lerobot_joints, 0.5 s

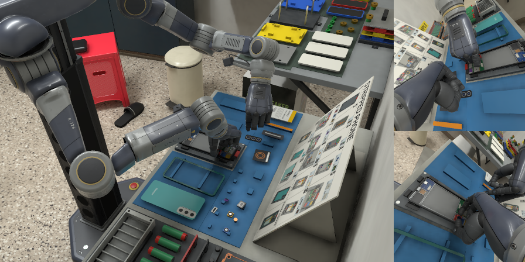R joints 23 61 -81 82 76 -68 -32, 461 15 16, -1 -13 -99, 7 99 -13, 3, tips 18 33 107, 19 58 107, 6 45 62, -10 43 56, -22 42 51. L joints 42 51 -63 81 78 -79 -44, 512 123 49, -6 -8 -99, -35 94 -5, 0, tips 21 -44 80, 17 -48 124, 6 -43 74, -10 -40 66, -22 -39 60. Torso joints 586. Base. Camera 798 -706 834, -36 64 -67, 89 46 -5
{"right_j1.pos": 22.7, "right_j2.pos": 61.4, "right_j3.pos": -81.1, "right_j4.pos": 82.0, "right_j5.pos": 75.6, "right_j6.pos": -68.3, "right_j7.pos": -32.4, "right_grip.pos": 3, "right_thumb_x.pos": 17.8, "right_thumb_y.pos": 33.3, "right_thumb_z.pos": 106.6, "right_index_x.pos": 18.6, "right_index_y.pos": 58.1, "right_index_z.pos": 107.5, "right_middle_x.pos": 6.5, "right_middle_y.pos": 45.2, "right_middle_z.pos": 62.4, "right_ring_x.pos": -10.0, "right_ring_y.pos": 42.9, "right_ring_z.pos": 55.9, "right_little_x.pos": -22.0, "right_little_y.pos": 42.1, "right_little_z.pos": 50.8, "left_j1.pos": 41.8, "left_j2.pos": 51.5, "left_j3.pos": -62.6, "left_j4.pos": 80.7, "left_j5.pos": 77.6, "left_j6.pos": -79.3, "left_j7.pos": -44.0, "left_grip.pos": 0, "left_thumb_x.pos": 20.8, "left_thumb_y.pos": -43.8, "left_thumb_z.pos": 80.3, "left_index_x.pos": 17.2, "left_index_y.pos": -47.6, "left_index_z.pos": 124.5, "left_middle_x.pos": 5.9, "left_middle_y.pos": -43.5, "left_middle_z.pos": 74.4, "left_ring_x.pos": -10.2, "left_ring_y.pos": -40.0, "left_ring_z.pos": 65.7, "left_little_x.pos": -22.5, "left_little_y.pos": -38.9, "left_little_z.pos": 59.9, "t1.pos": 586.2, "forward.pos": 0.0, "left.pos": 0.0, "turn_left.pos": 0.0}

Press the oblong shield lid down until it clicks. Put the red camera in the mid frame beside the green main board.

{"right_j1.pos": 22.8, "right_j2.pos": 61.3, "right_j3.pos": -81.1, "right_j4.pos": 82.0, "right_j5.pos": 75.6, "right_j6.pos": -68.3, "right_j7.pos": -32.5, "right_grip.pos": 8, "right_thumb_x.pos": 17.8, "right_thumb_y.pos": 30.1, "right_thumb_z.pos": 106.7, "right_index_x.pos": 18.4, "right_index_y.pos": 61.0, "right_index_z.pos": 107.3, "right_middle_x.pos": 6.5, "right_middle_y.pos": 45.3, "right_middle_z.pos": 62.3, "right_ring_x.pos": -10.1, "right_ring_y.pos": 43.1, "right_ring_z.pos": 55.8, "right_little_x.pos": -21.7, "right_little_y.pos": 42.1, "right_little_z.pos": 50.7, "left_j1.pos": 41.8, "left_j2.pos": 51.5, "left_j3.pos": -62.6, "left_j4.pos": 80.7, "left_j5.pos": 77.6, "left_j6.pos": -79.3, "left_j7.pos": -44.0, "left_grip.pos": 0, "left_thumb_x.pos": 20.9, "left_thumb_y.pos": -43.9, "left_thumb_z.pos": 79.9, "left_index_x.pos": 17.0, "left_index_y.pos": -47.0, "left_index_z.pos": 124.7, "left_middle_x.pos": 5.8, "left_middle_y.pos": -43.4, "left_middle_z.pos": 74.1, "left_ring_x.pos": -10.2, "left_ring_y.pos": -40.0, "left_ring_z.pos": 65.6, "left_little_x.pos": -22.4, "left_little_y.pos": -38.9, "left_little_z.pos": 59.8, "t1.pos": 586.2, "forward.pos": -0.2, "left.pos": 0.1, "turn_left.pos": 0.0}
